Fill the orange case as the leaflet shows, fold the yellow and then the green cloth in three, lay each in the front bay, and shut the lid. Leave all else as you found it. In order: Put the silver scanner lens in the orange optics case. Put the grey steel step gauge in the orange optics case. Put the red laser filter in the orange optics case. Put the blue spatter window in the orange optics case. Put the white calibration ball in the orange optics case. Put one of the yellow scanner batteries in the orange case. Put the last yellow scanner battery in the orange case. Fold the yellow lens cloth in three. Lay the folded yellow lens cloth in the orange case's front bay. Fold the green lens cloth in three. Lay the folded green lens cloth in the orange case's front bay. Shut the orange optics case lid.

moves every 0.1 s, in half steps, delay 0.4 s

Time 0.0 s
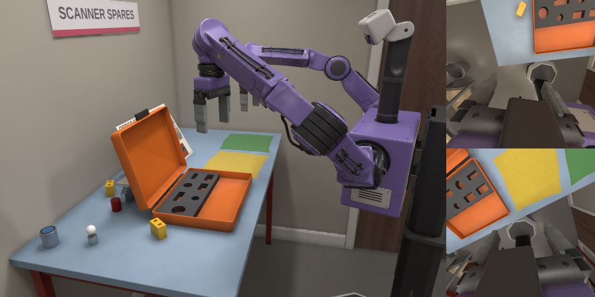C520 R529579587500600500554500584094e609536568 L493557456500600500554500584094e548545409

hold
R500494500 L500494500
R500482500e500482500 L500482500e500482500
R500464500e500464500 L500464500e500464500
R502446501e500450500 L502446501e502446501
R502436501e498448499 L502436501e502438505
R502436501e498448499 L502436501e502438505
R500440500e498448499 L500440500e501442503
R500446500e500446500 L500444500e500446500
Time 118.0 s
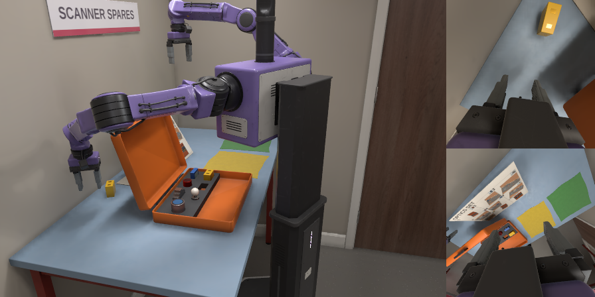C520 R453535638500600500568500573094e529492605 L378629513498600510598500520052e431543448

L522516607e478504586
Re500500500 L518512582e485506567
L511506549
L506504524
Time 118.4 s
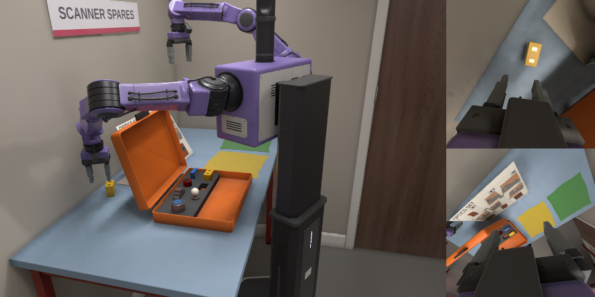C520 R453535638500600500568500573094e529492605 L380633537498600509598500520052e422539466

hold
hold
hold
hold
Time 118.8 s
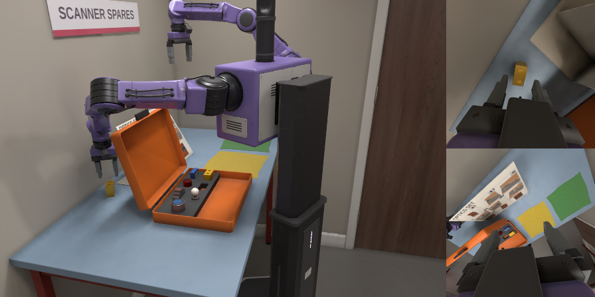C520 R453535638500600500568500573094e529492605 L383635549498600510598500519052e418539479

L500516500
L499536497
L499552497
L500558496
L497556497
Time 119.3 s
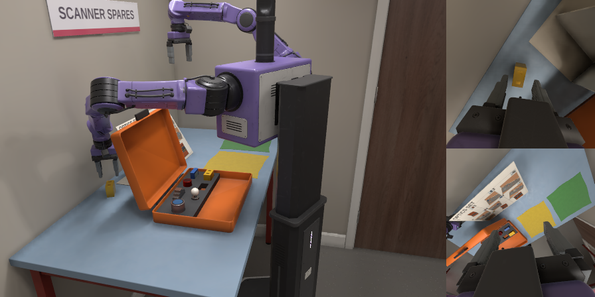C520 R453535638500600500568500573094e529492605 L383635550498599510598500519052e418539480

L499548497
L499532497
L500516500
hold
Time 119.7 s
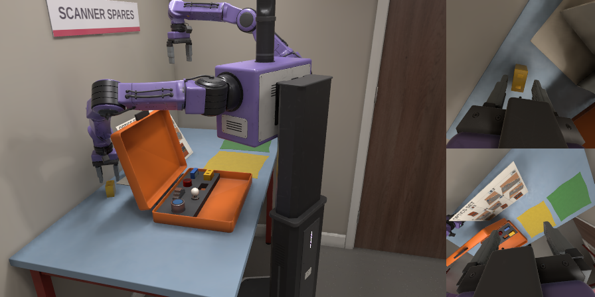C520 R453535638500600500568500573094e529492605 L382642550498599510598500519052e418542482

L500502500500500500488
hold
hold
hold
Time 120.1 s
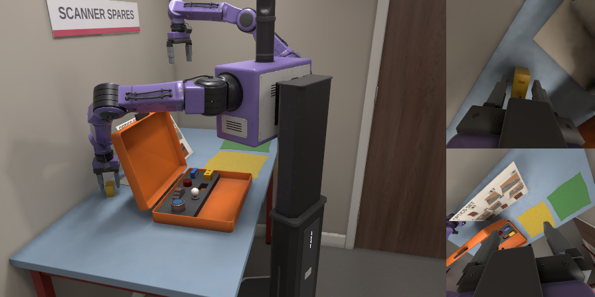C520 R453535638500600500568500573094e529492605 L382648549498599510598500519052e418544485

L502498501500500500483
hold
hold
hold
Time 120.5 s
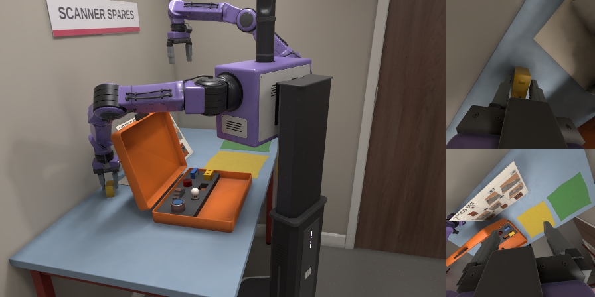C520 R453535638500600500568500573094e529492605 L382648549498599510598500519040e418545485

hold
L500498500500500500490
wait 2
L502474501
L501450496
L498424478e507468449
L495414451e512472423
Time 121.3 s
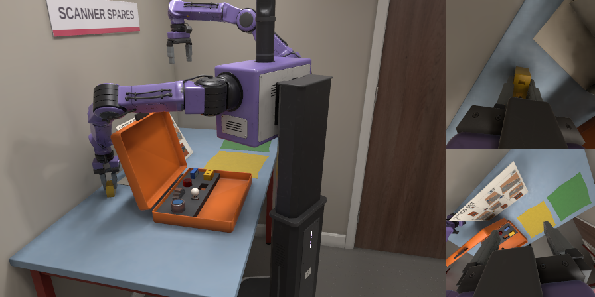C520 R453535638500600500568500573094e529492605 L382648549498599510598500519029e418545485

L487428420
L480452394
L478474378
L480484373
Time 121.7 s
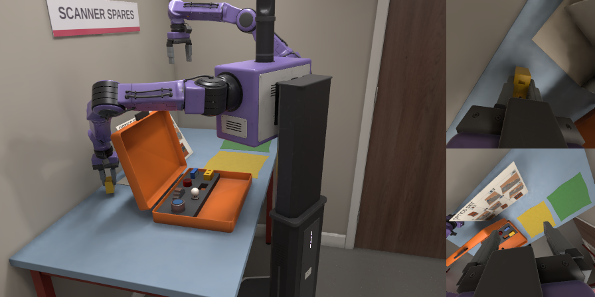C520 R453535638500600500568500573094e529492605 L382642549498599510598500519029e418541482

L489486372
L500486371500502500500
L515486371
L527486371503504499500
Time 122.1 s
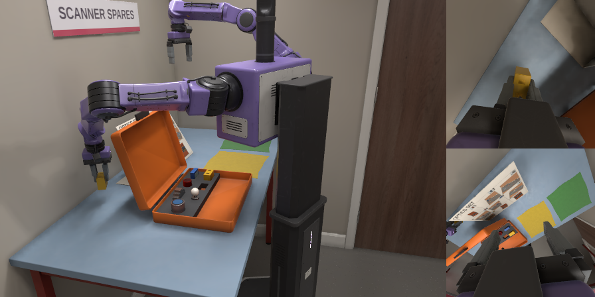C520 R453535638500600500568500573094e529492605 L380633536497599510598500519029e422539465

L539486374503504499500
L548488379503504499500e610562403
L554488381502504501500e613554417
L554488386502504501500e612546431
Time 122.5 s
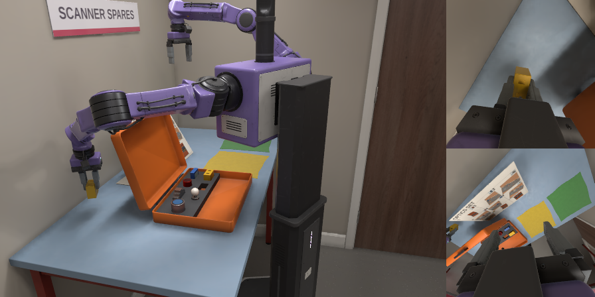C520 R453535638500600500568500573094e529492605 L379630513497599511598501519029e431543448

L546488402e596536449
L537492424
L522496453501502498500
hold
